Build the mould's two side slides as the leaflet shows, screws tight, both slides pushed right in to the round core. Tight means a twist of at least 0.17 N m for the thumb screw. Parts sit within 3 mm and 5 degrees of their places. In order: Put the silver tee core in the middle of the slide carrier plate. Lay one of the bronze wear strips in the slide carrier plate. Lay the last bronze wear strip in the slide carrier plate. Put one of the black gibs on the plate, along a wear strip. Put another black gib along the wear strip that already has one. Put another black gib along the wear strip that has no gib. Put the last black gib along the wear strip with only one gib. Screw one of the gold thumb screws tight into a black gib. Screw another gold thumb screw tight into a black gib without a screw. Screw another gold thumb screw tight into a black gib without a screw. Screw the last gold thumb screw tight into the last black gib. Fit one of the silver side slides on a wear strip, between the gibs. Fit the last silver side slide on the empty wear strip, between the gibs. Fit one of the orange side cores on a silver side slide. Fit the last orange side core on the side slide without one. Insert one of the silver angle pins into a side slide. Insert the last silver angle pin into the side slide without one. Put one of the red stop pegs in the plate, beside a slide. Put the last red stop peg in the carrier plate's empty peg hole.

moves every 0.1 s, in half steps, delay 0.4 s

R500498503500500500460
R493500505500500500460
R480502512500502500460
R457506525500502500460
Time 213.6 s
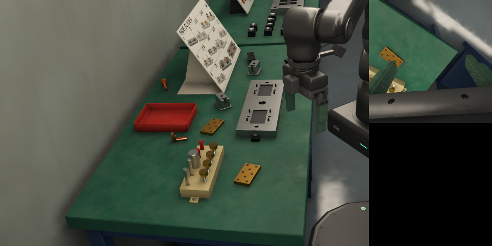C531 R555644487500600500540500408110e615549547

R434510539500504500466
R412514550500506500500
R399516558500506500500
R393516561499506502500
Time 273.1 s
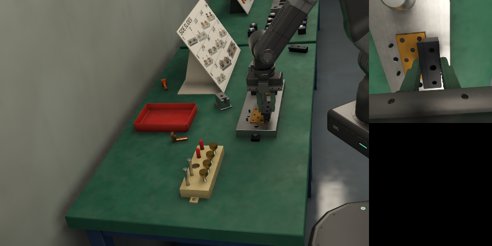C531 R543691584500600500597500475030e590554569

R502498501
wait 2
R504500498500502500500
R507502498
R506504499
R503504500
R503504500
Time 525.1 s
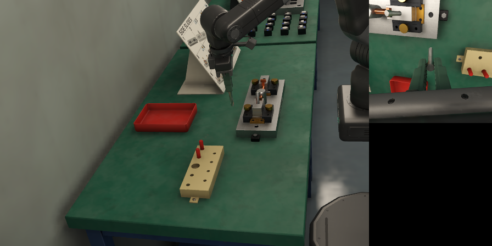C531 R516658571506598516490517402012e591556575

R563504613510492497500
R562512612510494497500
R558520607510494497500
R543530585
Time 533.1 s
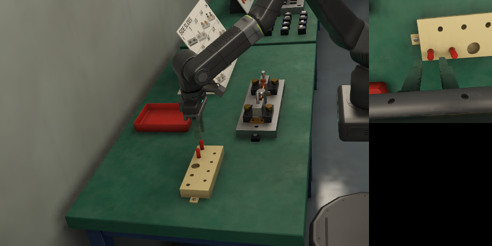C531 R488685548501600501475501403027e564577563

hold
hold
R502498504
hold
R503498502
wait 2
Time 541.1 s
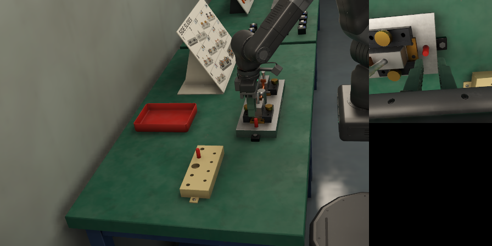C531 R529682568500600500475500403023e592556576

R404496432
R410506437
R420520443
R441532456
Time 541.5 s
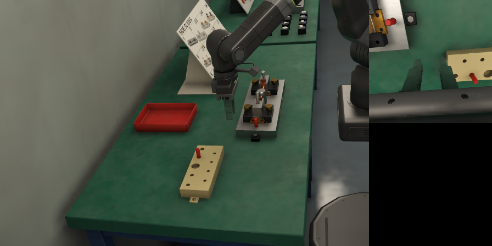C531 R510676555500600501475501403026e583561570

R466538476
R485536490
R497528498
R502516501
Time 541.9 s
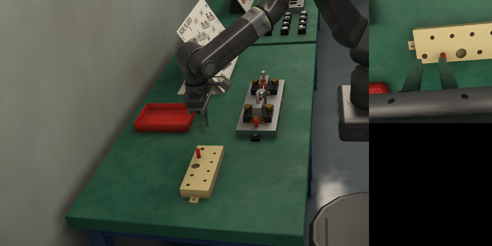C531 R490677541500600501475501403026e568574561

hold
hold
R502498501
hold
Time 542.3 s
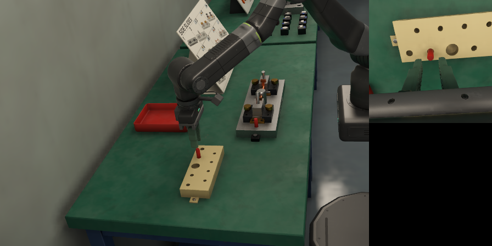C531 R485685537500600501475501403026e562581558

R502504501
R502514501
R502522501
R503524502
R503520502
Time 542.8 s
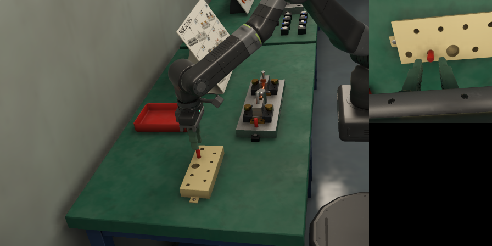C531 R485686537500600500475500403026e562581558

R502514501
R503508500
hold
R503498502
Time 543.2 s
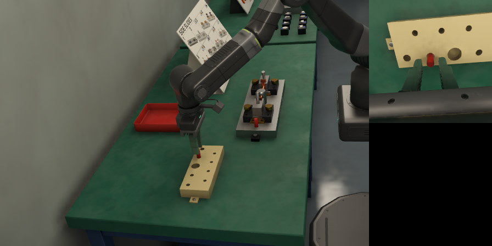C531 R485691537500600500475500403026e561583557

R503498502500502500474
R502498501
hold
hold
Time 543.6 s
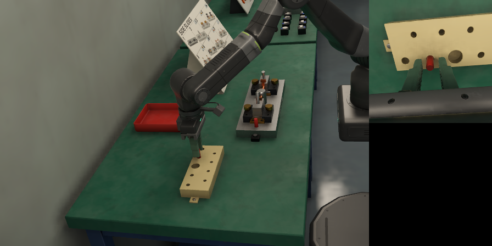C531 R485693537500600500475500403026e560584557

hold
hold
hold
hold
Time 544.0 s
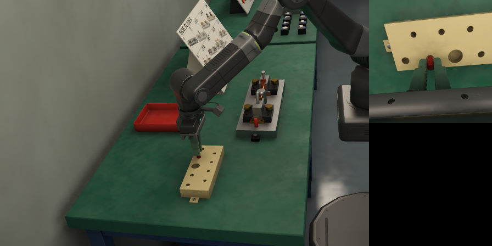C531 R485693537500600500474500403011e560584557

R503488502
R503476502
R502470501
R500466500
R503456502
R505440507
R514420521
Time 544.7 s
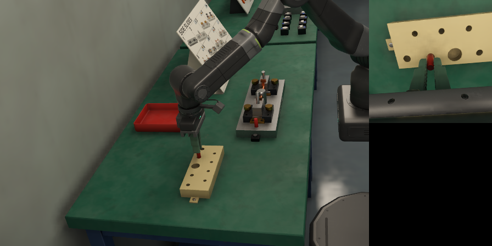C531 R485690537500600500474500403011e561583557

R523408539
R539410561
R549424580
R557440593
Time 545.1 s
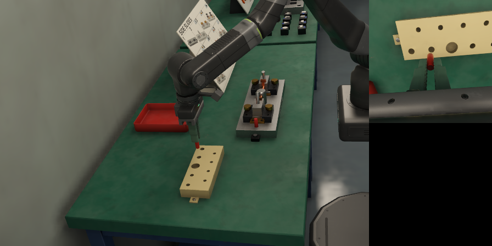C531 R485679538500600500474500403011e564579559

R562454599
R564466603
R564476606
R566484607
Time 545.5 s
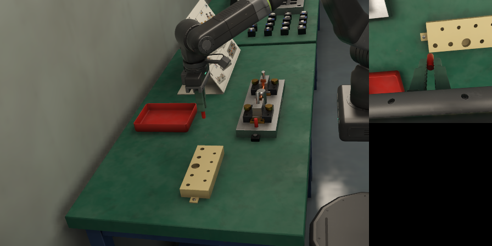C531 R494662552499600500474500403011e575566568

R567488609
R566494610500500500500
R564498609
R566502607
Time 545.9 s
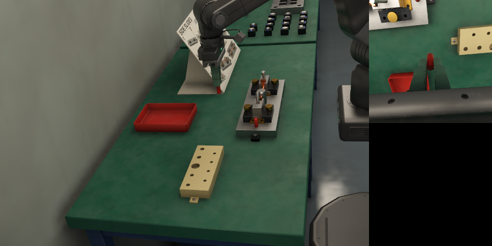C531 R508655575500600500474500403011e589556580

R566506607
R566512607
R564518606
R562526605
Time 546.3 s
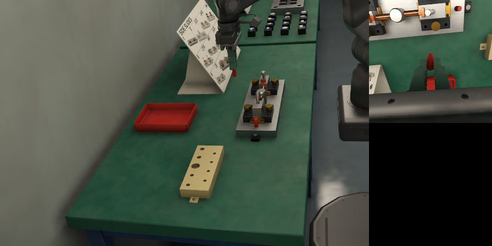C531 R522654598499600499475499403011e602551590

R561534604
R559548600
R555564592
R544580573
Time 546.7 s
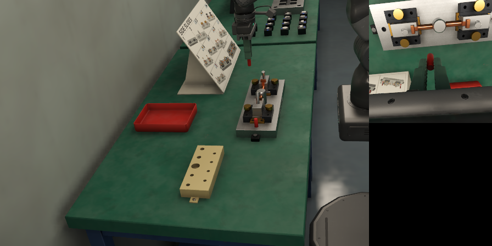C531 R536657621499600499475499403011e610549596

R534590554
R520584533
R509570515
R503548505
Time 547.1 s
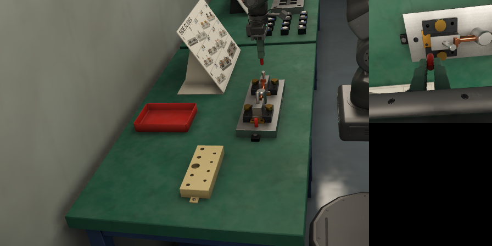C531 R549669641499600499474499403011e609549602

R502528501
R501512498
hold
hold
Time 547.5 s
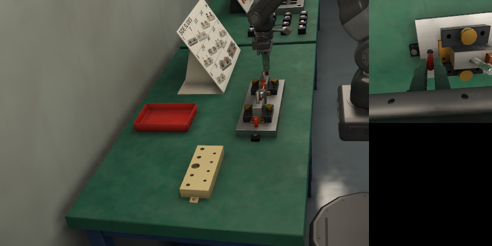C531 R553686647500600500475500403011e597554610

hold
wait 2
R500500497
hold
hold
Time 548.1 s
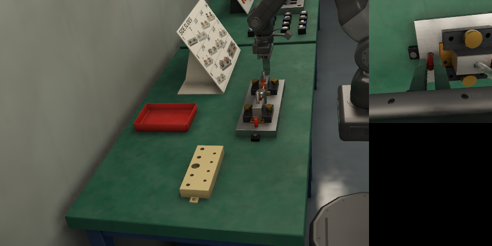C531 R553688647500600500474500403011e594555611

hold
R503502500
R503504500500498500500
R500506500
R500506500
R500506500
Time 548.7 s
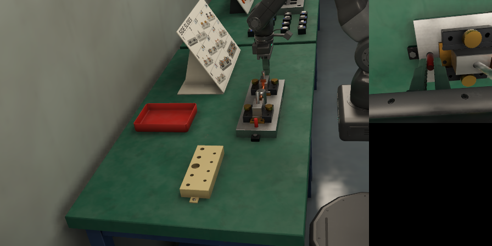C531 R552689647500600500475500403011e594555611

R501504498
R501504498
hold
hold
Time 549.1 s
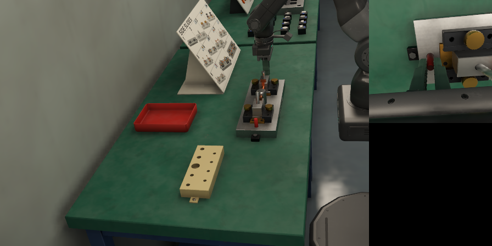C531 R552690647500600500475500403011e592556612

hold
R503506500
R503510500
R501510498
R501508498
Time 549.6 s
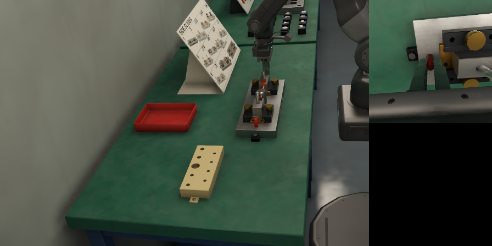C531 R552691647500600500475500403011e592556612

hold
hold
R503500500
hold
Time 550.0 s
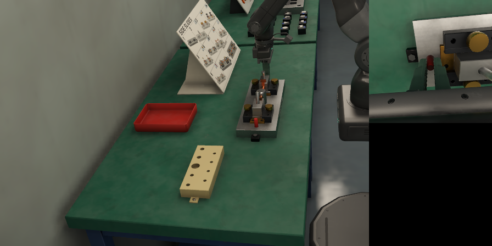C531 R552693647500600500475500403011e590557613

R501500498500500500515
R501500498500500500512
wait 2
R503496500
R503486500
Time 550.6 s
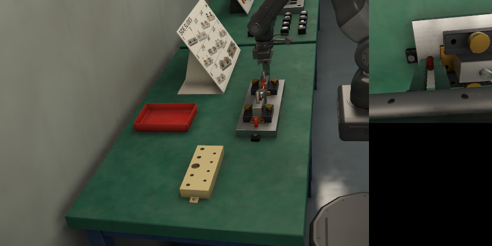C531 R552693647500600500475500403011e590557613

R501474498
R501466498
R501460498
R501454498
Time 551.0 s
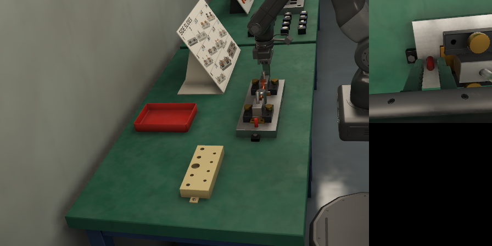C531 R553693647500600500475500403023e590557613

R501450493500500500540
R502436471500500500540
R505420448500500500540
R505416422500500500540
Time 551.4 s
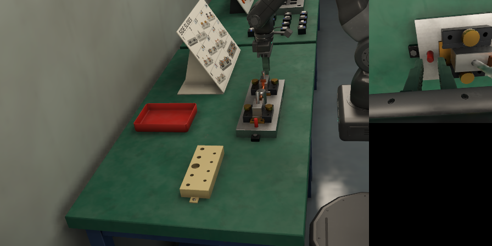C531 R552685647499600500475500403023e595554611

R506424405500500500540
R507434404500500500521
R508444412498500499500
R505462435
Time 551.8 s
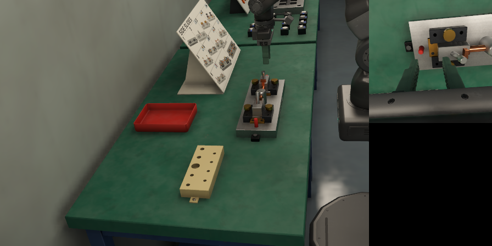C531 R553670639499600500475500403048e608549603

R501478460
R499490482
hold
hold
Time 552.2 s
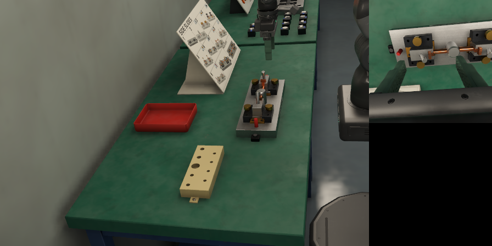C531 R554656620499600501475501403080e625546595

hold
hold
hold
hold
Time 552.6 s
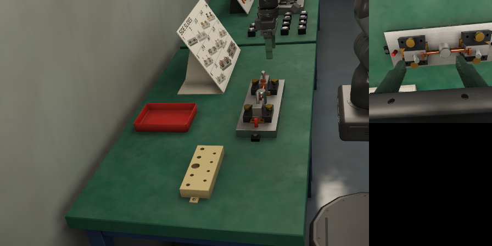C531 R554655616500600500475500403080e629546594

hold
hold
hold
hold
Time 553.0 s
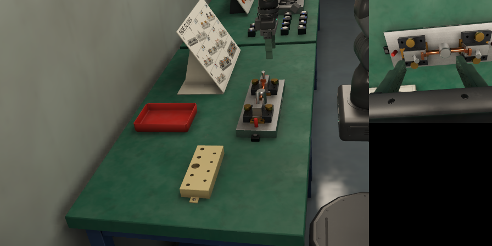C531 R554655616500600500475500403080e628546594

hold
hold
hold
hold
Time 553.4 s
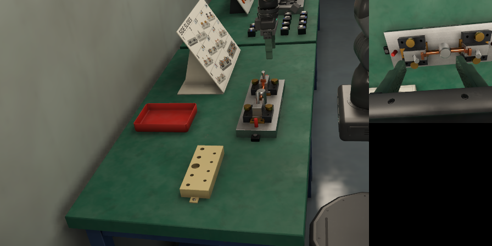C531 R554655616500600500475500403080e628546594

done
